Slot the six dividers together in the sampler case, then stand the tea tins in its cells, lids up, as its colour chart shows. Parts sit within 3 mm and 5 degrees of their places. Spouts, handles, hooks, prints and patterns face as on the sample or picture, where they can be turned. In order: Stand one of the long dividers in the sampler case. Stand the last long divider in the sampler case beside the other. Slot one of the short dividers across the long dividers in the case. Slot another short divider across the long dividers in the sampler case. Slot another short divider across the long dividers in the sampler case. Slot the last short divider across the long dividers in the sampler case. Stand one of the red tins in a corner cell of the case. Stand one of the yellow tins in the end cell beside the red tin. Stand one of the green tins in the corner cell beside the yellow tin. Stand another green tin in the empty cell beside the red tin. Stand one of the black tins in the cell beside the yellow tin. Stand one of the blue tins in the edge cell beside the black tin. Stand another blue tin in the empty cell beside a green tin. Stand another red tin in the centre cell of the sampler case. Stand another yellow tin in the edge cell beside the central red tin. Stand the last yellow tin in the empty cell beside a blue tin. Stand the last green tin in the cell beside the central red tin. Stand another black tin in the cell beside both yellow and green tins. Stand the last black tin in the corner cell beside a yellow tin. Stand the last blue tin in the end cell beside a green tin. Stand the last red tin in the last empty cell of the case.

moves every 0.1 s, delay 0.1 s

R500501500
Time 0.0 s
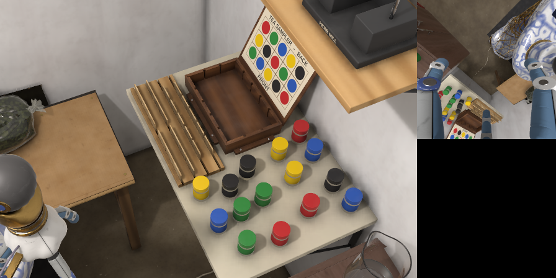C556 R437718332501600500431500573142t500418647i571541647m429541647e356665340

B502499500
B507497500
B514493500
B522489500
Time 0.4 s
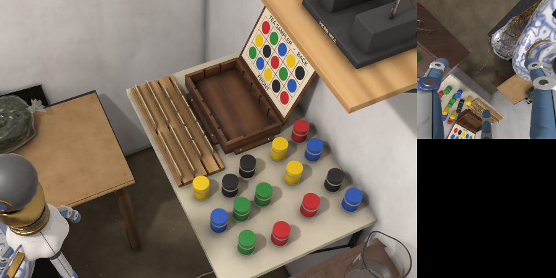C556 R438718333501600500431500573142t500418647i571541647m429541647e357665340

B529486500
B535484500
B540481500
B544479500
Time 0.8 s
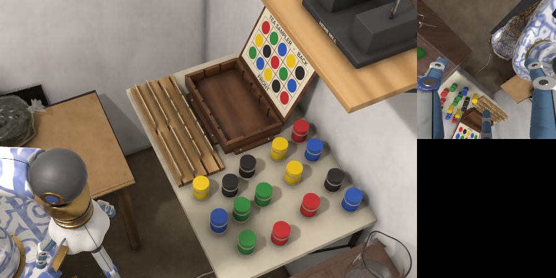C556 R456719337499600500431500573142t500418647i571541647m429541647e369665344

B547478500
B549477500
B551476500
B551476500
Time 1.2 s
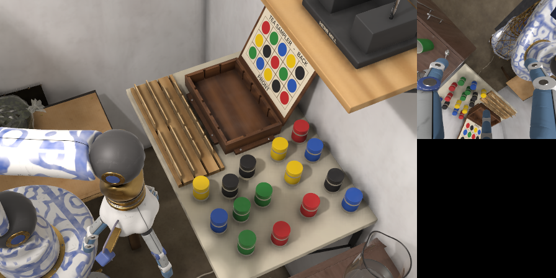C556 R474718345501600500431501573142t500418647i571541647m429541647e387666349

B550477500
B548476500
B544479500
B540481500
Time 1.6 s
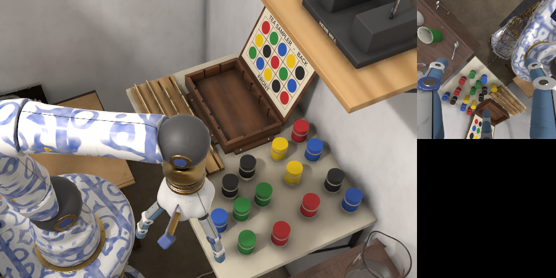C556 R495718351500600500431500573142t500418647i571541647m429541647e410666356

B535484500
B529486500
B522490500
B514493500
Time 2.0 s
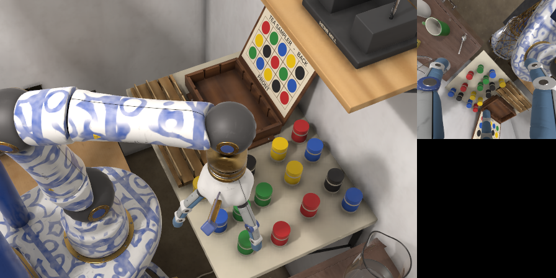C556 R510718356500600500431500573142t500418647i571541647m429541647e425666361

B507496500
hold
hold
hold
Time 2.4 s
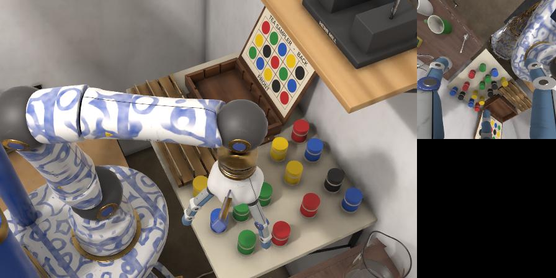C556 R513718357500600500431500573142t500418647i571541647m429541647e430666362

hold
R498503507500503500500t500501500i499500500m501500500
R496506516500507500500t500507500i494497500m506497500
R493511530500513500500t500512500i490494500m510494500
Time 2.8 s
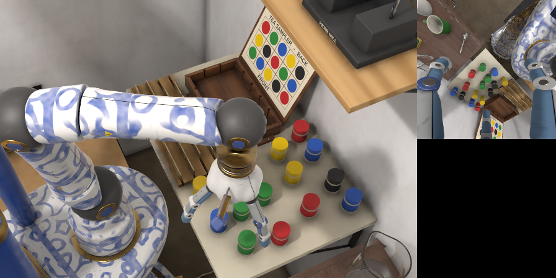C556 R512719359500600500433500575142t500419647i570541647m430541647e429666362

R491515541500517500500t500511500i491494500m509494500
R490516546501519500500t500509499i491495499m509495499
R490517548501519500500t500506500i491495500m509495500
R490517548501520500500t500505500i490495500m510495500
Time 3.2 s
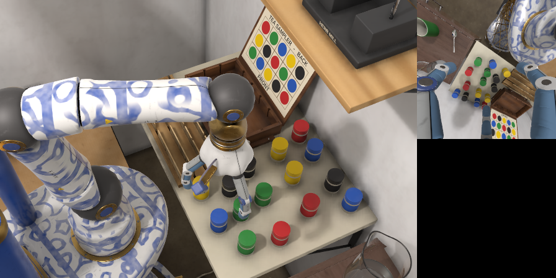C556 R509724376500600499454501589117t500433647i557533647m443533647e426666362

R490517549501520500500t500505500i490494500m510494500
R490517549501519500500t500507500i490494500m510494500
R490517548501519500500t500508500i490494500m510494500
R490517548501520500500t500508500i490494500m510494500
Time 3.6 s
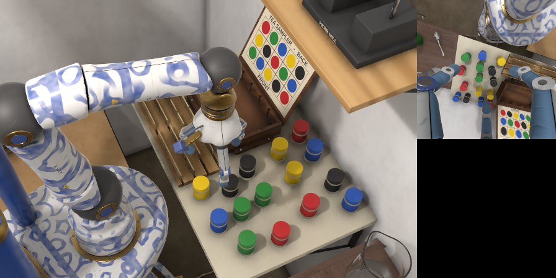C556 R505731396501600499480501598093t500441647i545526647m455526647e426666364

R490516548501520500500t500508500i490494500m510494500
R491517549501519500500t500508500i490494500m510494500
R491517549501519500500t500508500i489494500m511494500
R491517549502519500500t500511500i489494500m511494500
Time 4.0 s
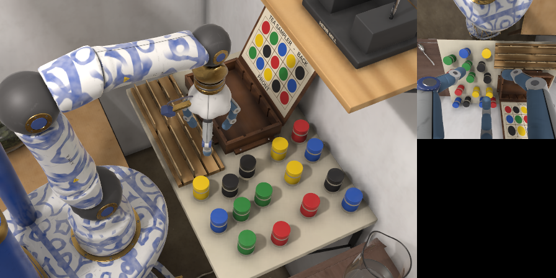C556 R501738417500600499508501600068t500451647i533519647m467519647e430665369

R490517548502520500500t500512500i489494500m511494500
R490517548501520500500t500512500i489493500m511493500
R491516549501519500500t500512500i490494500m510494500
R491517550501519500500t500513500i495497500m505497500
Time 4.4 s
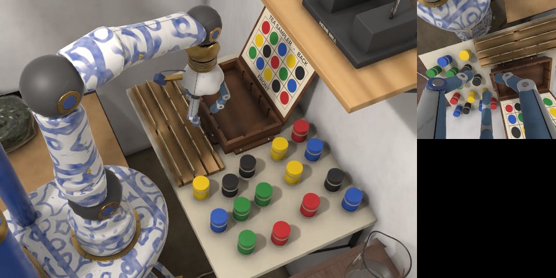C556 R497745437500600499536501593038t500466647i520512647m480512647e438664377

R491517549502519500500t500513500i496498500m504498500
R491518549502519500500t500507500i498499499m502499499
R491520547501520500500t500508497i487493494m513493494
R492529540501520499500t500503500i499499500m501499500
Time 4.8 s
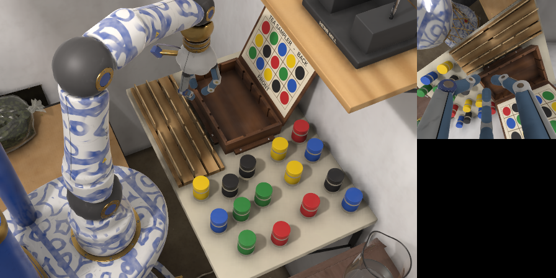C556 R493752458500600500561501580021t500479647i515509647m485509647e448664388

R494538531501519499500t500506498i494497497m506497497
R496546518501519500500t500514494i486492491m514492491
R498551507501519500500t500500501i504502502m496502502
R499550500501518499500
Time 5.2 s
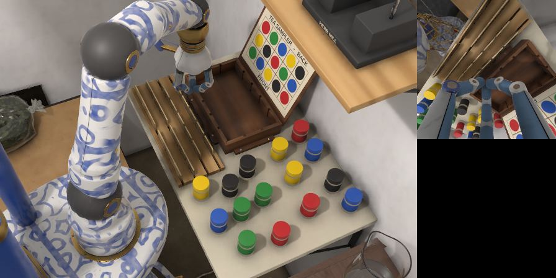C556 R490769469499600499580501559000t500490643i506503642m494503642e457668400

R499545499501515499500
R499534499501509500500
R500522498
R499510498i501501500m499501500
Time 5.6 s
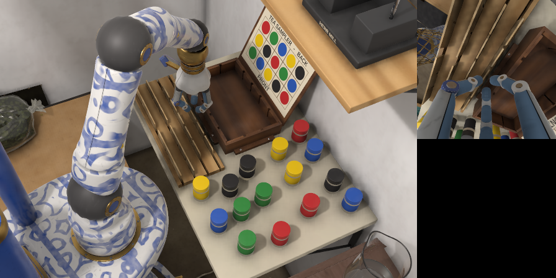C556 R490785469499600500590501544017t500483647i514508647m486508647e462672408

R499503499501500499500
hold
hold
hold
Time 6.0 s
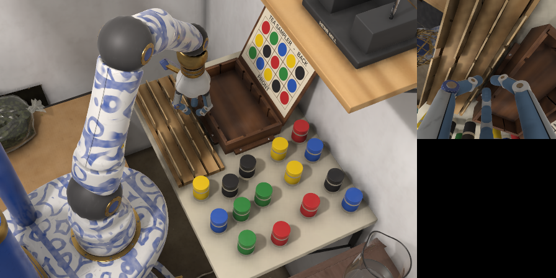C556 R490787469500600501590499544018t500483647i515509647m485508647e462672409

hold
R498500499
hold
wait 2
R499506498
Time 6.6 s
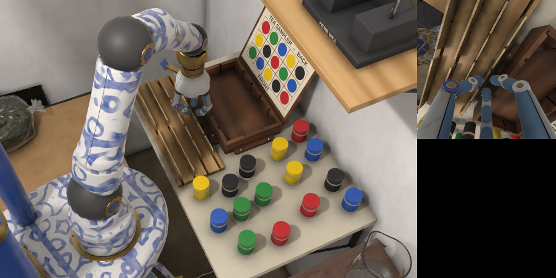C556 R490787469500600501590499544018t500483647i515509647m485509647e462672409

R499512498t500503500i497498500m503498500
R499515499t500505500i495497500m505497500
R499513499t500505500
R499507498t500505500i495497500m505497500
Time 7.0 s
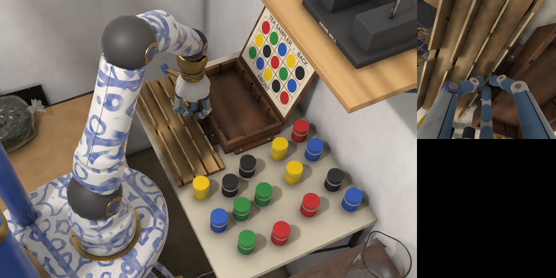C556 R490791469500600501590500544011t500487647i512507647m488507647e463673411

R499503498500500500500t500505500i495497500m505497500
Rt500501500i495497500m503498500
Rt500502499i496497499
Rt500511494i489492492m511492492
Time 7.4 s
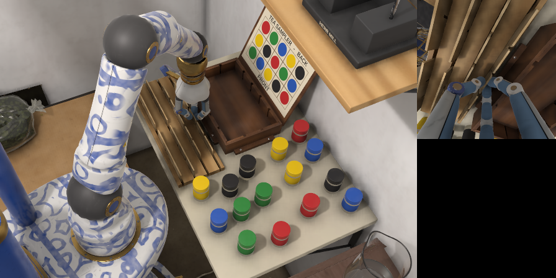C556 R490793469500600501590500544004t500489648i507505648m492505648e464674412

Rt500520489i480487484m521487484
Rt500525484i474484477m527483477
R500499499
R500492500
